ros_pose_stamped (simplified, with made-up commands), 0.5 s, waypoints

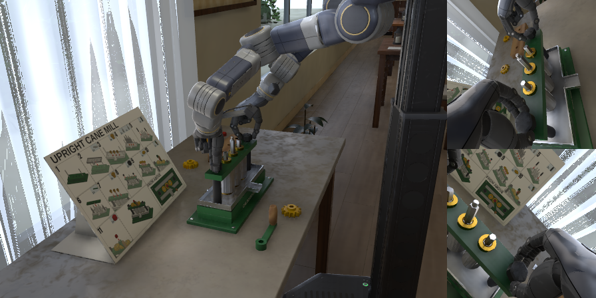R 371 -19 171, 0 1 -100, 100 1 0, 25, tips 12 26 124, 23 67 125, 6 66 125, -10 40 61, -21 40 55. L 430 210 172, 0 0 -100, -20 98 0, 25, tips 15 -26 124, 24 -66 125, 5 -66 124, -10 -40 58, -21 -40 53. Base. Camera 241 1200 622, 15 -91 -37, -99 -15 -3
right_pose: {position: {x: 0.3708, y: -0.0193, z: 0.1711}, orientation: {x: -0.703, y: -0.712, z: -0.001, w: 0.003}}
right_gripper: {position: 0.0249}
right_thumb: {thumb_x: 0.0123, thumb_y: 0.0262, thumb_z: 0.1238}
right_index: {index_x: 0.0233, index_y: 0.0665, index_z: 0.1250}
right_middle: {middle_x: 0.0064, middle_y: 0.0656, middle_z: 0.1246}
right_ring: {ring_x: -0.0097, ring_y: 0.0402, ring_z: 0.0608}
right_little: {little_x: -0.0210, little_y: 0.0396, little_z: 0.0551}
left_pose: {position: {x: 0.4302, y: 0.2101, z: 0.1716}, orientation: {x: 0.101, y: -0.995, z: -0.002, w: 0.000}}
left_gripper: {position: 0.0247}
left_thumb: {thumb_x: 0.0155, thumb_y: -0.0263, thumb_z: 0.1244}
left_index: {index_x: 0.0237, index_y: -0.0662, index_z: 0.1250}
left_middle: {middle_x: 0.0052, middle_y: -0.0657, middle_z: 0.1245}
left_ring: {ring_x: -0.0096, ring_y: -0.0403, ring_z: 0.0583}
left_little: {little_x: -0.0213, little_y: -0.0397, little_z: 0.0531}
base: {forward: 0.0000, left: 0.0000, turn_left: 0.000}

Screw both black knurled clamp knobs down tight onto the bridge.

right_pose: {position: {x: 0.3719, y: -0.0181, z: 0.1717}, orientation: {x: -0.497, y: -0.868, z: -0.002, w: -0.002}}
right_gripper: {position: 0.0323}
right_thumb: {thumb_x: 0.0144, thumb_y: 0.0234, thumb_z: 0.1239}
right_index: {index_x: 0.0233, index_y: 0.0687, index_z: 0.1251}
right_middle: {middle_x: 0.0064, middle_y: 0.0676, middle_z: 0.1249}
right_ring: {ring_x: -0.0097, ring_y: 0.0402, ring_z: 0.0645}
right_little: {little_x: -0.0209, little_y: 0.0391, little_z: 0.0578}
left_pose: {position: {x: 0.4306, y: 0.2086, z: 0.1714}, orientation: {x: 0.380, y: -0.925, z: 0.000, w: -0.002}}
left_gripper: {position: 0.0365}
left_thumb: {thumb_x: 0.0148, thumb_y: -0.0224, thumb_z: 0.1243}
left_index: {index_x: 0.0233, index_y: -0.0720, index_z: 0.1253}
left_middle: {middle_x: 0.0057, middle_y: -0.0687, middle_z: 0.1251}
left_ring: {ring_x: -0.0095, ring_y: -0.0401, ring_z: 0.0634}
left_little: {little_x: -0.0216, little_y: -0.0391, little_z: 0.0576}
base: {forward: 0.0000, left: 0.0001, turn_left: 0.000}
